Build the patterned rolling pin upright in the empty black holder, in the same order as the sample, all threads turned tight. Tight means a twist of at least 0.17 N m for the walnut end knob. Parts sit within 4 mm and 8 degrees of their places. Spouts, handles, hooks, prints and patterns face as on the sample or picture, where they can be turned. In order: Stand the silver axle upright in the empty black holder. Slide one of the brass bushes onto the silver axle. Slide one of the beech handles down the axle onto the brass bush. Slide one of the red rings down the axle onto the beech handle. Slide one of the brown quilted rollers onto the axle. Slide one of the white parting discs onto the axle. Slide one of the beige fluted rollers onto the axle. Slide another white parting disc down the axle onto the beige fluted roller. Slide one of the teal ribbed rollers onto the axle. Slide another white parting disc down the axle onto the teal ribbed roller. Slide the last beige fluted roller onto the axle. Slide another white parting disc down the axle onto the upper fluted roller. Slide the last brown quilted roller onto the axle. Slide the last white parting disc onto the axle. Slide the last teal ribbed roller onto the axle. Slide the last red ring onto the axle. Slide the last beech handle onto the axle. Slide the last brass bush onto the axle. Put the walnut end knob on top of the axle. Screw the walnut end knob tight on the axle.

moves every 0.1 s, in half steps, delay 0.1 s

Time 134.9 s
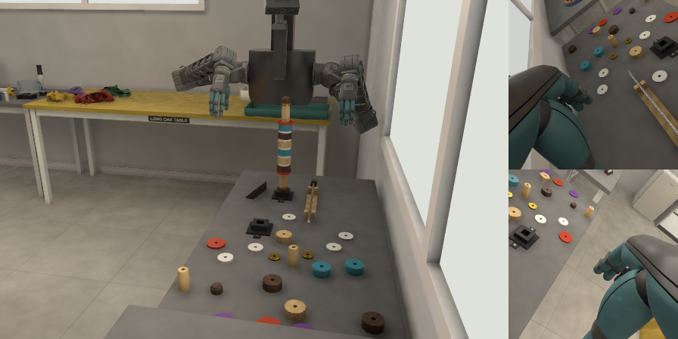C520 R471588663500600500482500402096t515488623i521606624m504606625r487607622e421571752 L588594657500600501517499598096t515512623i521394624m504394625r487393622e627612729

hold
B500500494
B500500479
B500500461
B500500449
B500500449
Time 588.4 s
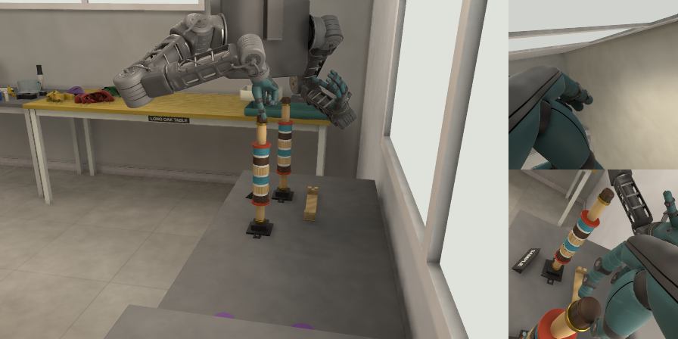C520 R508572578500600501546500589008t499530623i526561625m507545569r490542561e417549563 L561550624423437490464529589096t515512623i521394624m504394625r487393622e555569730

Rt518507498i493493497
Rt516509498i495492497r500500501
Rt506508498
Rt500497501i498504501
Rt498487502i498512502
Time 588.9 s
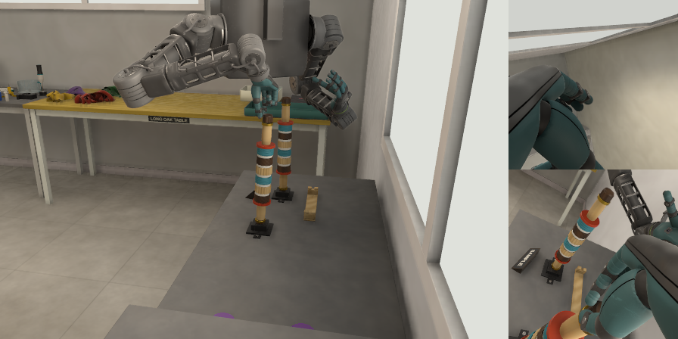C520 R509572578500600500546500589000t517535622i517556623m507545569r490542562e417549563 L561550624423437490464529589096t515512623i521394624m504394625r487393622e555569730

Rt499484502i498515503
hold
hold
hold
hold
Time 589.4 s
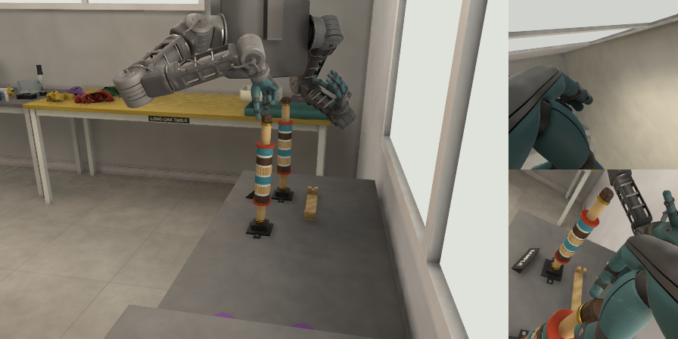C520 R509572578500600500546500589023t515519624i515571626m507545569r490542562e417549563 L561550624423437490464529589096t515512623i521394624m504394625r487393622e555569730

hold
Rt500501501i500501500m500499504r500499502
Rt500502501i500502500r500499504
Rt500502500m499499504
Rt500501500
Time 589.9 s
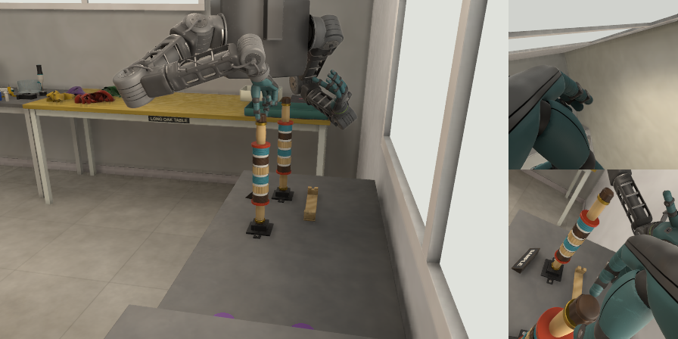C520 R509572578500600500546500589023t515520625i515573626m507544573r490541565e417549563 L561549624423437490464529589096t515512623i521394624m504394625r487393622e555569730

R498500501
R494500500t500499500m500500501
hold
hold
hold
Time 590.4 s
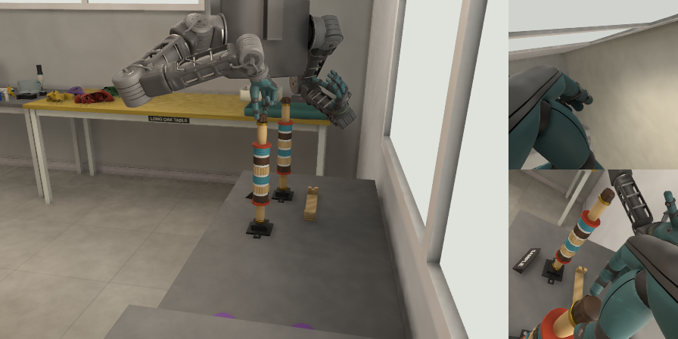C520 R508572578500600500546500589023t515520624i515573626m506544574r490541566e416549563 L561550624423437490464529589096t515512623i521394624m504394625r487393622e555569730

Rt500505500i500494500
hold
Rt500505500i500494500
Rt500505500i500493500
Rt500506499i501492498
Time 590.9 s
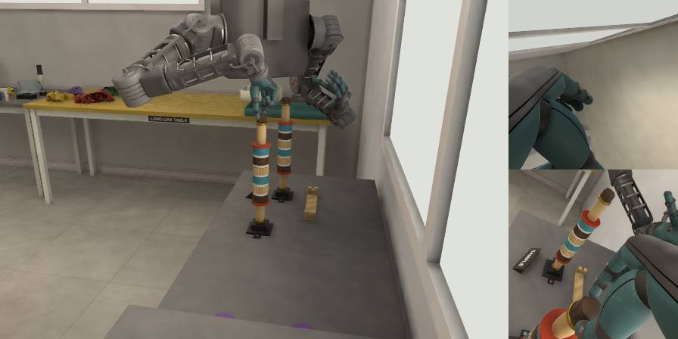C520 R508572578500600500546500589017t515524625i515569626m506544574r490541566e416549563 L561549624423437490464529589096t515512623i521394624m504394625r487393622e555569730

Rt501516496i502483495m500500497r500500497
Rt502526491i504474490
R500500500500506500500t502529490i504473489m500500497r500500497
R500498500498510499500t503529490i505471489m500500497r500500497
R498498499498512499500t502522493i503478492m500500497
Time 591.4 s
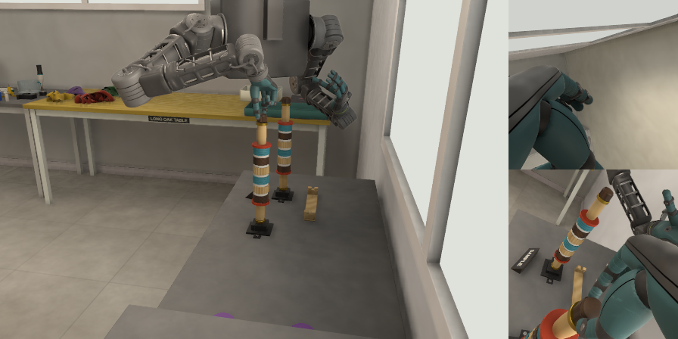C520 R508572578500600500549500587014t515526624i515566625m506544571r490541563e415548563 L561549624423437490464529589096t515512623i521394624m504394625r487393622e555569730

R500498500500514500500t502514496i503485496m500500497r500500497
R500498500500514500500t503518495i503482495m500500497r500500497
R500498500500512500500t504522493i503479493m500500497
R500500500500512500500t505525492i504476491m500500497r500501497
R500500500500514500500t506528491i504474490m500500497
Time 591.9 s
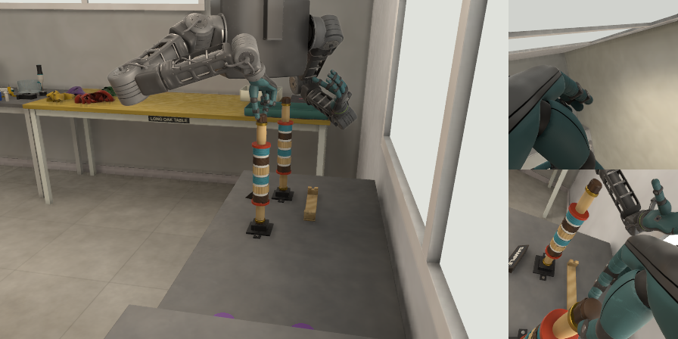C520 R508572578500600500559500581014t513525624i515566625m506544566r490541558e412548565 L561549624423437490464529589096t515512623i521394624m504394625r487393622e555569730

R500498500500514500500t507531489i505471488m500500497r500501498
R500498500500514500500t508532488i504470487m500501498r500501499
R501498498500510500500r500501499
R501498498500506500500i505471488m500501499r500501499
R501498498500506500500
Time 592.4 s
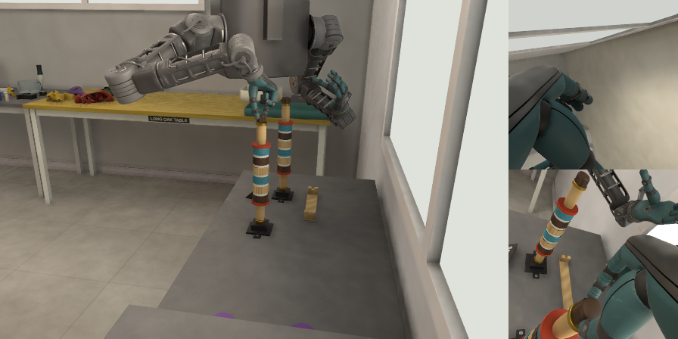C520 R508572578500600500566500575014t512526624i516566625m506545563r490543556e410547566 L561550624423437490464529589096t515512623i521394624m504394625r487393622e555569730

R500498500500506500500
hold
R498498499500504500500t511532488
R500498500500506500500
R500498500500506500500
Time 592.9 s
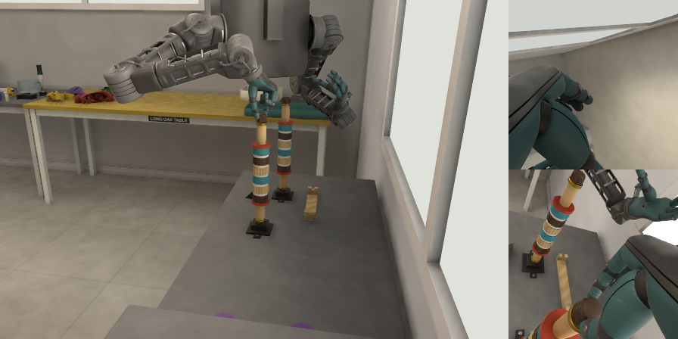C520 R508572578500600500569500572014t511526624i516566625m506545562r490543556e408547567 L561549624423437490464529589096t515512623i521394624m504394625r487393622e555569730

R500498500498506499500
R501498498498506499500
R501498498500506500500
R501498498500506500500t513532488
R500500500500498500500
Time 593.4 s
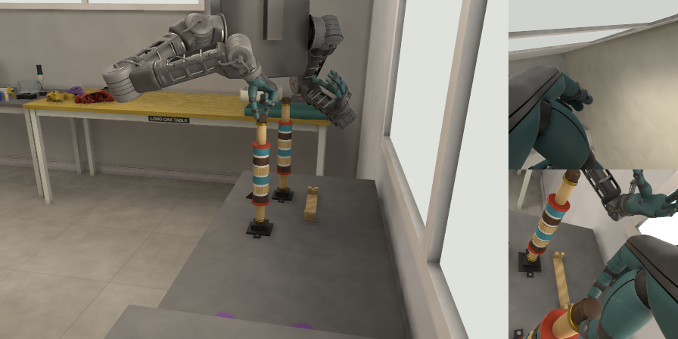C520 R508572578500600500572500569014t511526624i516566625m506545562r490543556e407546567 L561549624423437490464529589096t515512623i521394624m504394625r487393622e555569730

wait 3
Rt513533487
Rt507517496i501485496
Rt499500500i500499500
Rt500498500i500502500
Rt500496500i500504500
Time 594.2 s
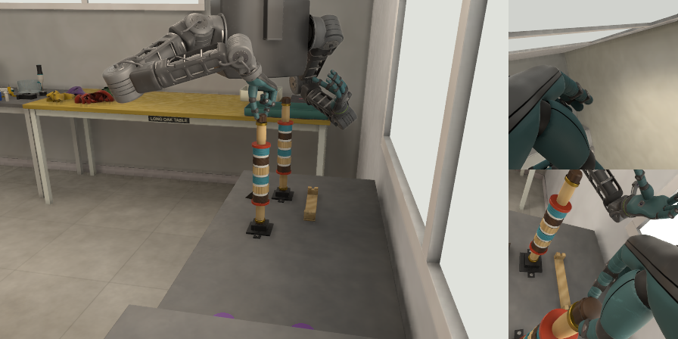C520 R508572578500600500571500571016t511524624i516567626m506545562r490543556e408546567 L561550624423437490464529589096t515512623i521394624m504394625r487393622e555569730

Rt502491500i500510500m500499503r500499502
Rt503479499i500524499m500499506r500498506
Rt503471499i500530499r500498508
Rt502473499i500525499m500500506r500498506
Ri500516498m500500506r500499505
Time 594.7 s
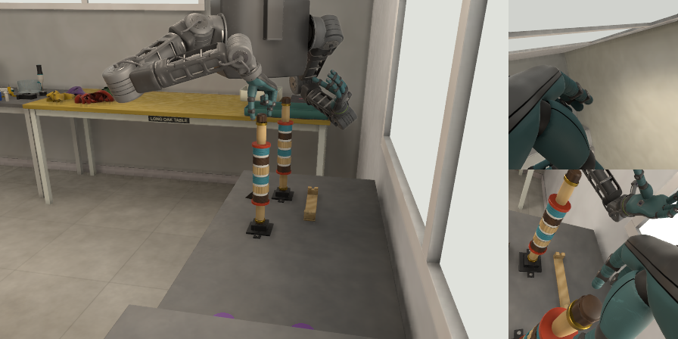C520 R508572578500600500571500570055t514500624i516595625m506544568r490541562e408546567 L561550624423437490464529589096t515512623i521394624m504394625r487393622e555569730

hold
Rm500500503
hold
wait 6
R499492498
R497476497
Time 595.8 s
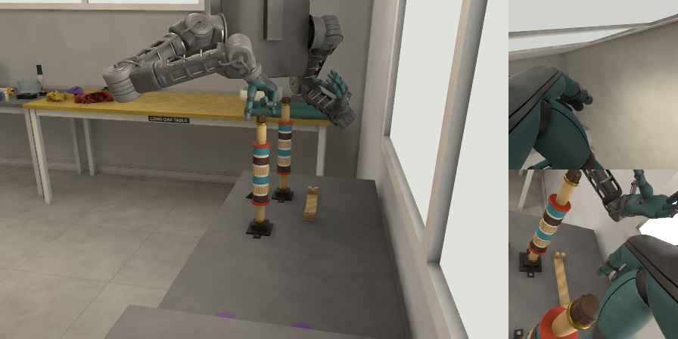C520 R508572578500600500571500570071t515488623i516604624m506544574r490540566e408546567 L561550624423437490464529589096t515512623i521394624m504394625r487393622e555569730

R490460485
R476450467
R462452448
R453460436
R447472428
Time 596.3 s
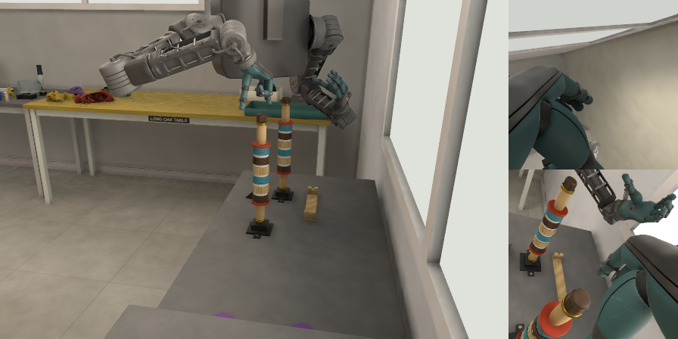C520 R501560570500600500571500570071t515488623i516604624m506544574r490540566e404540567 L561550624423437490464529589096t515512623i521394624m504394625r487393622e555569730

R443482425
R450490433
R462494448
R477498469
R489500487
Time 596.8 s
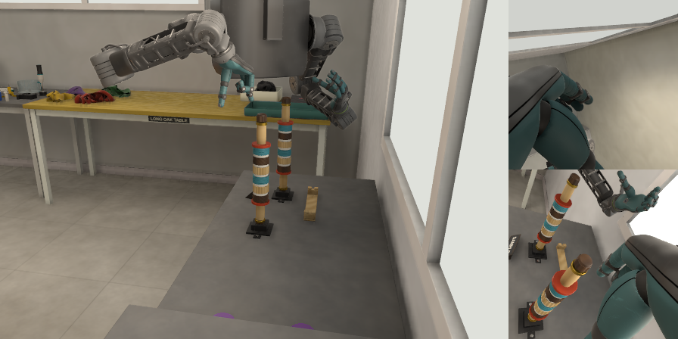C520 R489556553500600500571500570071t515488623i516604624m506544574r490540566e399536570 L561549624423437490464529589096t515512623i521394624m504394625r487393622e555569730

hold
hold
hold
hold
hold
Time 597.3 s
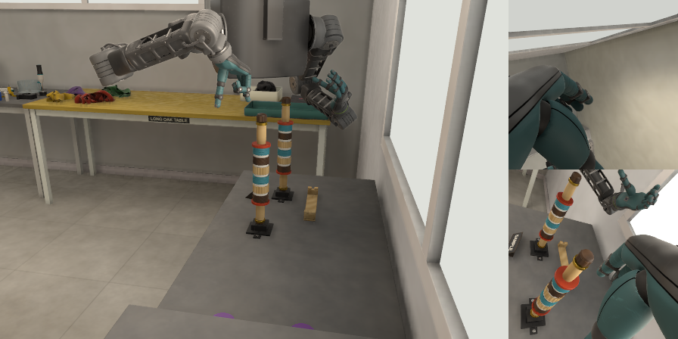C520 R488557552500600500571500570071t515488623i516604624m506544574r490540566e399536570 L561550624423437490464529589096t515512623i521394624m504394625r487393622e555569730

hold
hold
hold
hold
